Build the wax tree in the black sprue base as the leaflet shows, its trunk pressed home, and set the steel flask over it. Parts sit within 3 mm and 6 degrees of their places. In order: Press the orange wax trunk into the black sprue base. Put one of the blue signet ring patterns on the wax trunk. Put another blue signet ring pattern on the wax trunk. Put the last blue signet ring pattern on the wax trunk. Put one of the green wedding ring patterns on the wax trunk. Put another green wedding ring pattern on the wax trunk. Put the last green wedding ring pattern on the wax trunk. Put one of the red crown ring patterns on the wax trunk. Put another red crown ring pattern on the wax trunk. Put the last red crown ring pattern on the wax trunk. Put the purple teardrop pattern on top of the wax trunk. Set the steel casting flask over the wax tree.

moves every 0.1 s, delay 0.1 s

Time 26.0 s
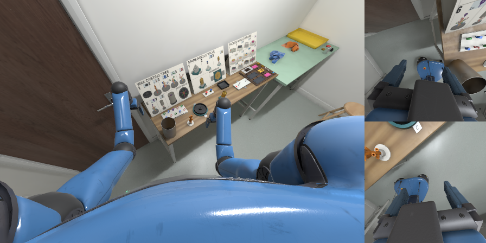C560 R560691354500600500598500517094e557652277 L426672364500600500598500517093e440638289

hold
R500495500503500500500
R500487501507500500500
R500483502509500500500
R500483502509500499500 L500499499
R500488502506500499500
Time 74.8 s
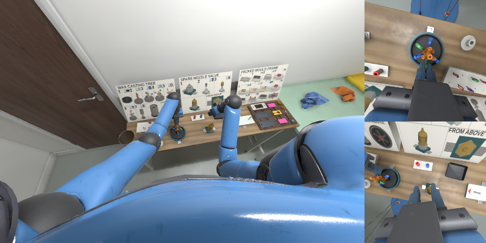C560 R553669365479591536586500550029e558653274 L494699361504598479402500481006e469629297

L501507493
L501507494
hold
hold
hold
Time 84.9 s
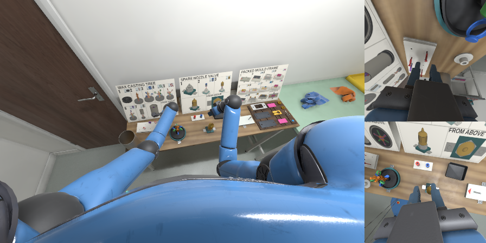C560 R553669365479591536586500550029e558653274 L461705362450587495510500400026e467635290

L499518500
L499520500500499500500
L500518500
L501511500
hold
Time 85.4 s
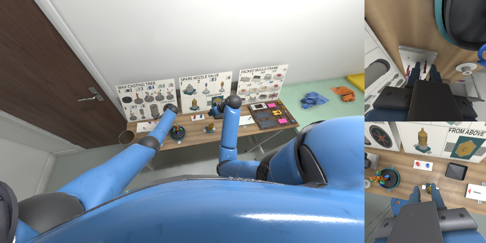C560 R553669365479591536586500550029e558653273 L460714362450587495511500401026e468631295

L500499500
L500499499500500500473
hold
hold
hold
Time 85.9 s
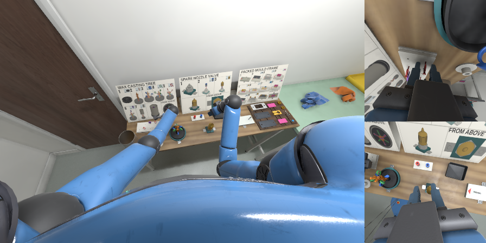C560 R553669365479591536586500550029e558653274 L460714362450587495511500401019e468631295

hold
hold
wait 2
L500489500
L501478500500501499500
L507473499500503494500
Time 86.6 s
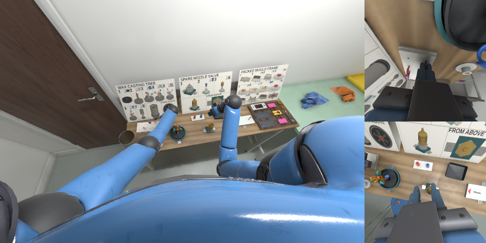C560 R553669365479591536586500550029e558653273 L461712362450587495510500401004e468632294

L513470497500506489500
L519469495500510483500
L527473493498516473500
L533476491496521465500
L535476490494521464500
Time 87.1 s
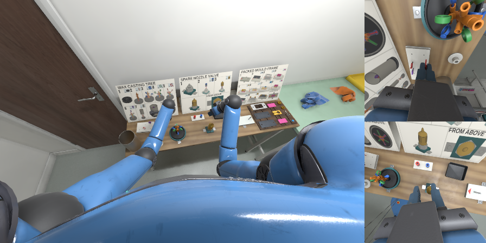C560 R553669365479591536586500550029e558653274 L469697361476597501494499400004e462641283

L534480490493518470500
L529493491495511482500
L521503493498505492500
L511503496
hold
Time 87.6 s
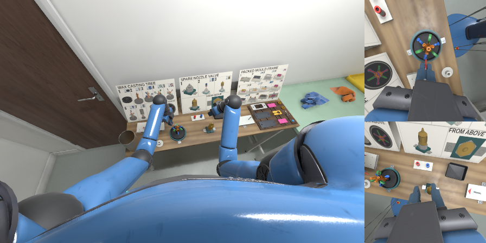C560 R553669365479591536586500550029e558653273 L485690355519598493467500405004e459642281

hold
L499500500
hold
hold
L502502500
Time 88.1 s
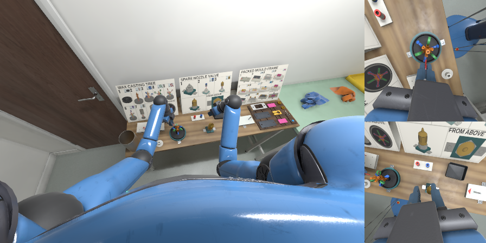C560 R553669365479591536586500550029e558653274 L486690355520598493467500406004e459642281

L504505499
L505506498
L505505498
L505505498
L505506498
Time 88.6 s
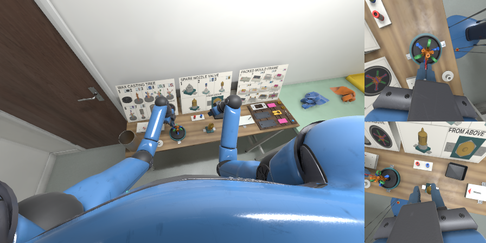C560 R553669365479591536586500550029e558653274 L488693355519598493467500406004e460643281

L503505499
hold
hold
L501501499500500500522
hold
hold
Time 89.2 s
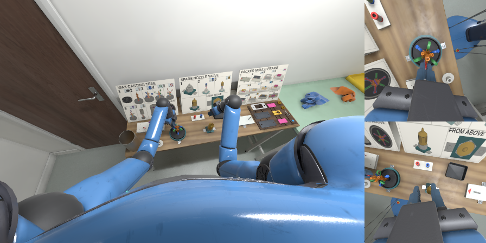C560 R553669365479591536586500550029e558653274 L489694354520598493467500406004e460643281

hold
L500500500
hold
L497495501
L490486502
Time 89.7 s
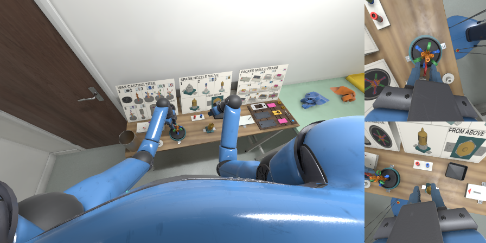C560 R553669365479591536586500550029e558653274 L489694354520598493467500406026e460643280

L478484504500498503500
L460494506502494510500
L445505507505490516500
L438512505506487522500
L437515504505485526500
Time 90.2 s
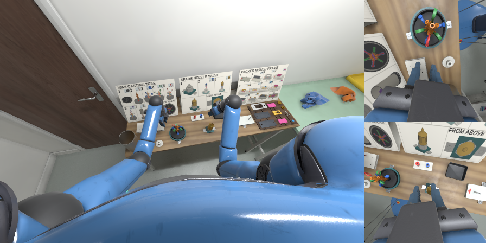C560 R553669365479591536586500550029e558653273 L469692357502600499478500402026e457644280

L436516504503484528500
L437515504502484528500
L440514503501487525500
L449514502500490519500
L467517501500494511500
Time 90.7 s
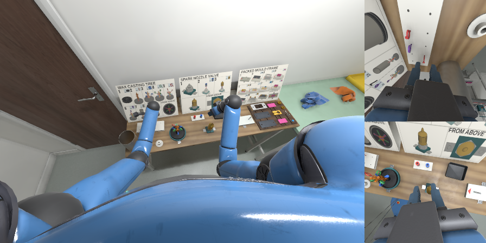C560 R553669365479591536586500550029e558653274 L435700359456590497506499400026e454643280

L484516500500498505500
L495508500
hold
hold
hold
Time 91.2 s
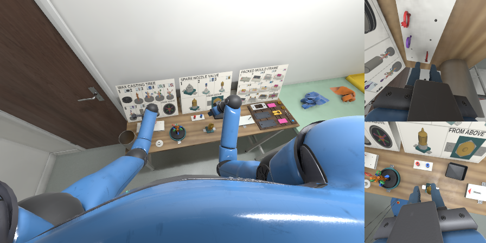C560 R553669365479591536586500550029e558653274 L429705359450587495509500400026e453642283

L500509500
L500517500
L500519500
L501517500
L501509500
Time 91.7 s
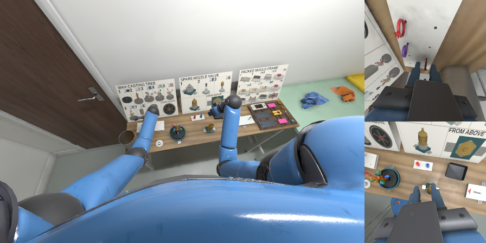C560 R553669365479591536586500550029e558653274 L429712359450587495509500400026e453641285

L500502500
L500500499
L500500499500500500473
hold
hold
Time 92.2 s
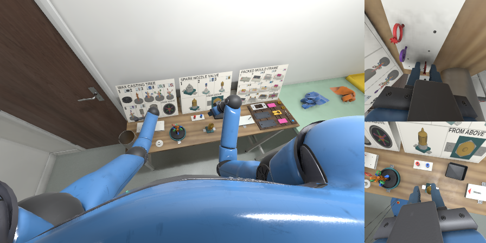C560 R553669365479591536586500550029e558653274 L429714359450587495509500400024e453641285

hold
hold
hold
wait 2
L500489500
L503477499501499499500
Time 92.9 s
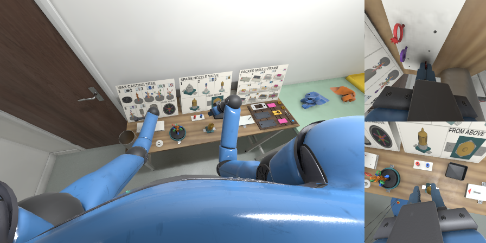C560 R553669365479591536586500550029e558653274 L429713359450587495509500400004e453640285

L515469494502493497500
L530466488503485493500
L545470484507474488500
L554477482510465483500
L556482483511461481500
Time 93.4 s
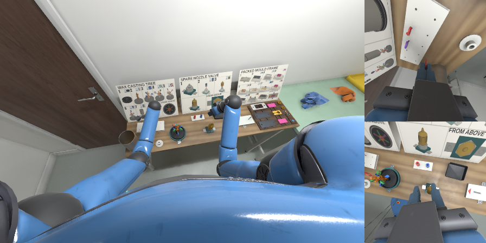C560 R553669365479591536586500550029e558653274 L445697354465593492538506408004e455643280

L554485484512460481500
L552488485512459483500
L550489485512459485500
L551490486512459489500
L552492486512459492500
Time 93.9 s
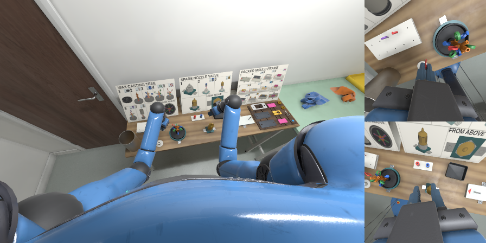C560 R553669365479591536586500550029e558653274 L473689346498600503593503462004e457648269

L553494485512462496500
L550496487511468499500
L534504496507479500500
L517511505503490500500
L506509506
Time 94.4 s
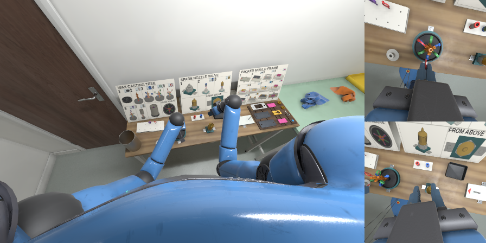C560 R553669365479591536586500550029e558653274 L497689341496598520598500518004e462651261

hold
hold
hold
hold
L500500500
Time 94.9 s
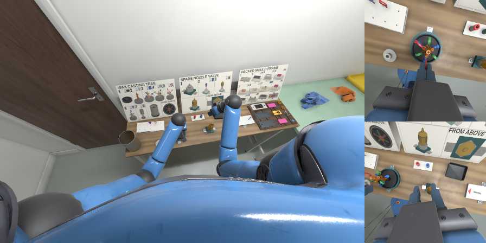C560 R553669365479591536586500550029e558653274 L498690342496598521598500519004e463650261

L500502502
L499504504
L499505505
L499505505
L499505504
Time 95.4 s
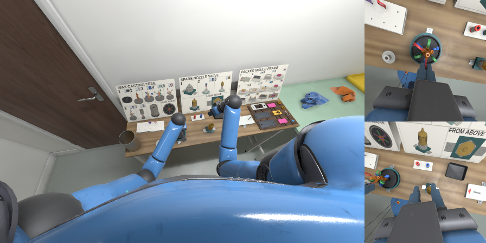C560 R553669365479591536586500550029e558653273 L498692344496598521598500519004e463650262

L499506504
L499505504
hold
hold
hold
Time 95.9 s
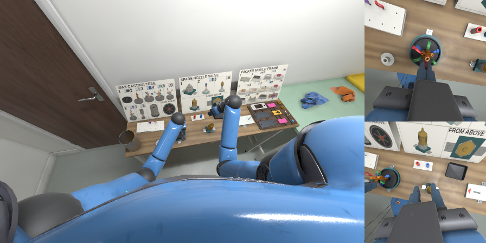C560 R553669365479591536586500550029e558653274 L497694346496598521598500519004e463650264

L499501501500500500522
hold
hold
hold
hold
hold
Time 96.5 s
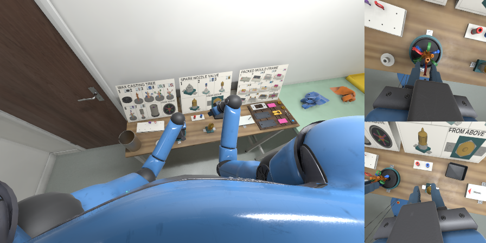C560 R553669365479591536586500550029e558653273 L497694345496598521598500519026e463650263

L501497499
L500487496
L496476495499497499500
L482474506493485497500
L468479520487471494500
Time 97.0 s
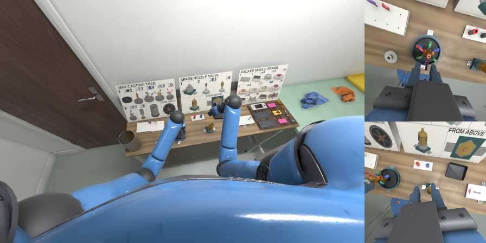C560 R553669365479591536586500550029e558653274 L495687345496598519597499524026e463650263

L461492524485464491500
L461505522485462489500
L463512520485461486500
L466515519487461484500
L465519522490461483500
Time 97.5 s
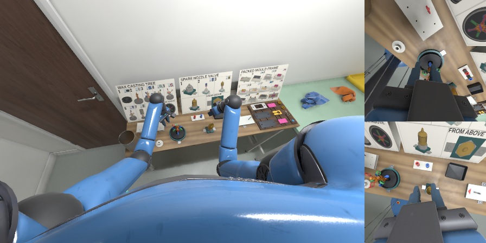C560 R553669365479591536586500550029e558653273 L475688356515599492558497582026e457643281

L462522527492462483500
L460524530495465483500
L462525530498468484500
L474524521500479490500
L486521511501491496500
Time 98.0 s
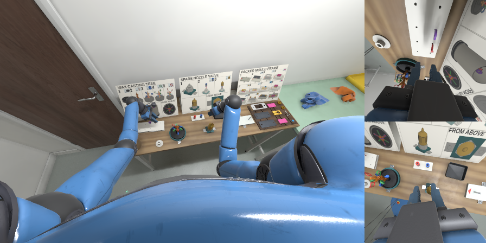C560 R553669365479591536586500550029e558653273 L455701371548588502495501600026e441636292

L495513504501497499500
hold
hold
hold
L500509500
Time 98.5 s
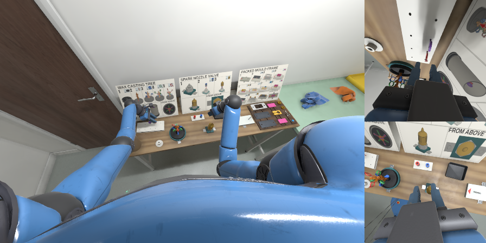C560 R553669365479591536586500550029e558653274 L452705373550586505490500600026e438633295

L500518500
L500520500
L499517500
L499510500
L500503500
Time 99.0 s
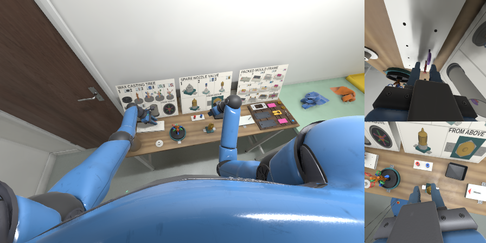C560 R553669365479591536586500550029e558653273 L452714373550586505490500600026e437629299

hold
L500499500500500500473
hold
hold
hold
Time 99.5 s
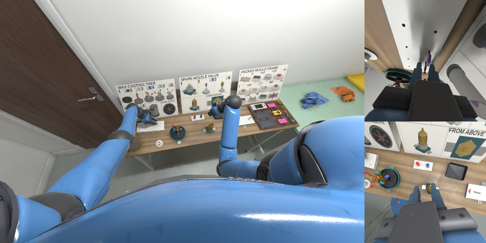C560 R553669365479591536586500550029e558653274 L452714373550586505490500600012e437628300

hold
hold
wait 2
L500490500
L502479500500500501500
L510472498500498503500
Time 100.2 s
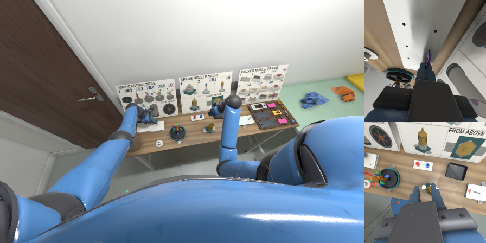C560 R553669365479591536586500550029e558653273 L452712373550587505490500600004e438629298

L519469496500496504500
L531470493498492509500
L542474492496487515500
L549478491495483520500
L551480490493481522500
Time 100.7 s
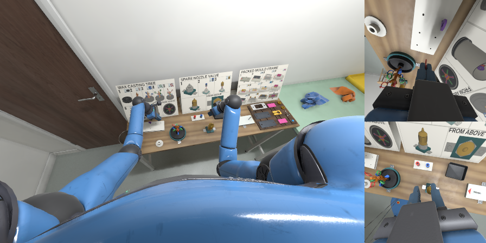C560 R553669365479591536586500550029e558653274 L465697371535593508477500597004e448640286

L551483488491480522500
L552486488489479522500
L552489487488481519500
L551491487489484515500
L537499487493489511500
